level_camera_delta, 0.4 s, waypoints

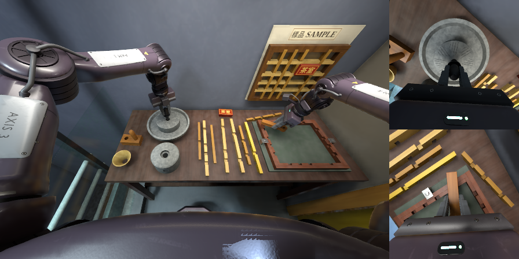R 424 530 431, -29 95 14, 45 0 89, 23. L -150 483 480, 0 100 0, 87 0 50, 22. Base. Head 0 53. Camera 615, 0 80 60, 100 0 0

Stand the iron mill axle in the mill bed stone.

R499499500500500500477 L500501499500500500479 B500499500
